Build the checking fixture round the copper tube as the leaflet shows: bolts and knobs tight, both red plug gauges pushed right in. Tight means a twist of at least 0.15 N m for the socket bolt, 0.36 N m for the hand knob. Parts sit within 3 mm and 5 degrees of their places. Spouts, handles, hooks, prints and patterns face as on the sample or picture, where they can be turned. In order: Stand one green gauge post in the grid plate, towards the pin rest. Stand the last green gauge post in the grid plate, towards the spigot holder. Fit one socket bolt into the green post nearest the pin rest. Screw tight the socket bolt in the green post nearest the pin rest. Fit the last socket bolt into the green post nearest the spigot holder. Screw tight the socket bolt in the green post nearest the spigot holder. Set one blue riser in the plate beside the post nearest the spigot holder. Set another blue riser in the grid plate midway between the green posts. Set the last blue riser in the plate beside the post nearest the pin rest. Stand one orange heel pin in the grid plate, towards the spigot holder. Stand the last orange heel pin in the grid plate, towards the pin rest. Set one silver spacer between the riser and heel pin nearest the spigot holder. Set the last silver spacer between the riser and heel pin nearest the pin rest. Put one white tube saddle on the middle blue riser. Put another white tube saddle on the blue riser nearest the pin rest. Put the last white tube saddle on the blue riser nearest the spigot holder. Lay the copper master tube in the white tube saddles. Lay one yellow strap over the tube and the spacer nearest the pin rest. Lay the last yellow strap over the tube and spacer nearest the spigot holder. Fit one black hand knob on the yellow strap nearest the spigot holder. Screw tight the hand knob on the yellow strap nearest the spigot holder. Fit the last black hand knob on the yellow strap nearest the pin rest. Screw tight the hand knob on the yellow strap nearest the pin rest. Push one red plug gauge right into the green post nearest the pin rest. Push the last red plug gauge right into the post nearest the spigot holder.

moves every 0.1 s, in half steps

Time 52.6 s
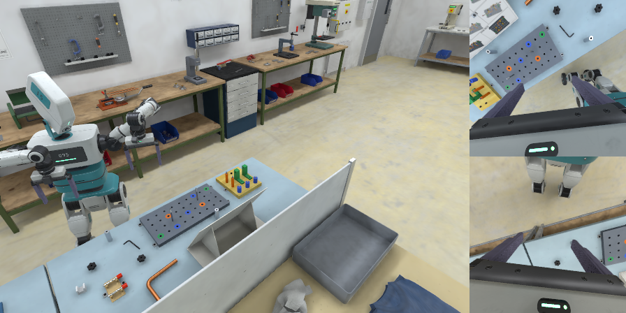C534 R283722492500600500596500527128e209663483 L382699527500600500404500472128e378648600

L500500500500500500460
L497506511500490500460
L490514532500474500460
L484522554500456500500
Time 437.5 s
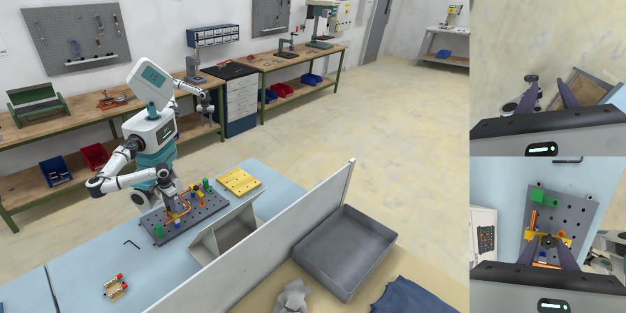C534 R408759508500600500430500571046e336698487 L441743719500600500599500485050e372661746

R500500500500492500500
R500500500500452500500
R500500500500408500500
R500500500500388500500
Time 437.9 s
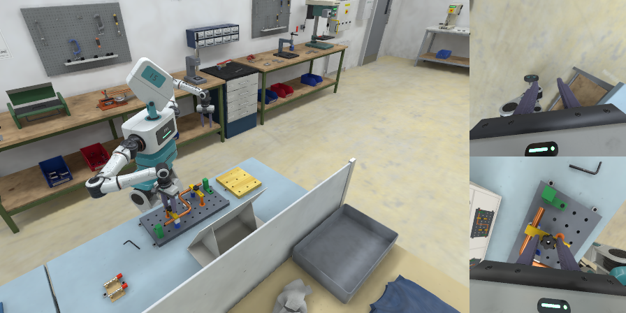C534 R408759508500600500414500551046e336698487 L441743720500600500599500485050e372661746

R500500500500384500500
R500500500500384500500
R500500500500386500500
R500500500500386500500
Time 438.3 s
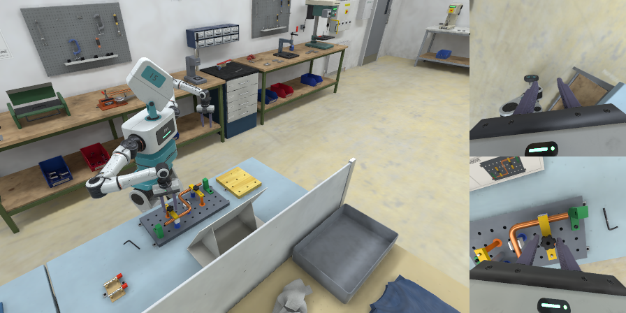C534 R408759508500600500410500457046e336698487 L441743720500600500599500485050e372661746

R500500500500384500500
R500500500502384499500
R501500502502386499500
R500500500500386500500
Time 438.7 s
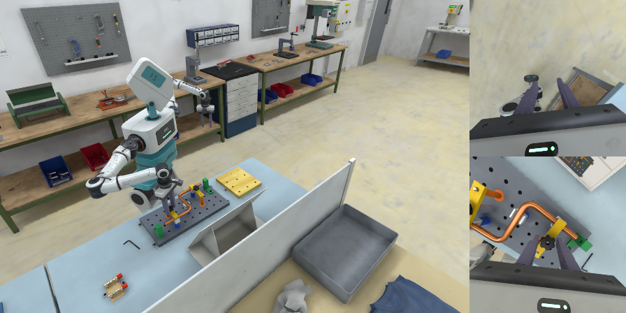C534 R408759508500600501475500403046e336698487 L441743720500600500599500485050e372661746

R500500500500384500500
R500500500500384500500
R500500500500386500500
R500500500500386500500
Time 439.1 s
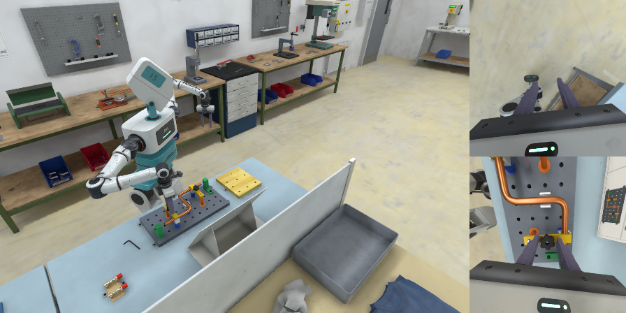C534 R408759508500600500558500418046e337699487 L441743720500600500599500485050e372661746

R500500500502384499500e498494499
R500500500502384499500
R500500500500386500500
R498500501500386500500
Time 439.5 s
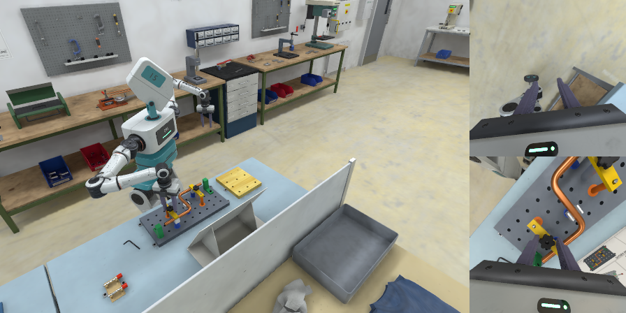C534 R408759508500600500600500492046e336698487 L441743720500600500599500485050e372661746

R500500500500384500500
R500500500500384500500
R500500500500386500500
R500500500500386500500
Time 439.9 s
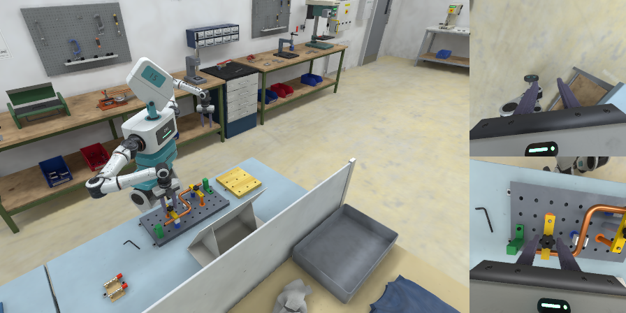C534 R408759508500600500570500571046e336698487 L441743720500600500599500485050e372661746

R500500500500394500460
R500500500500434500460
R500500500500476500460
hold
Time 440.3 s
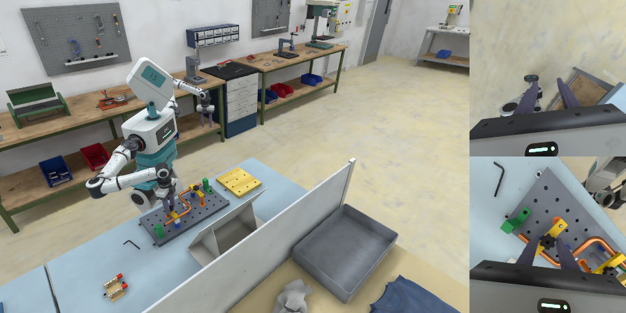C534 R408759508500600500526500597043e336698487 L441743720500600500599500485050e372661746

R500500500500500500460
R500500500500500500490
R500500500500500500490
R500500500500500500490
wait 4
R500500500500548500500
R500500500500596500500
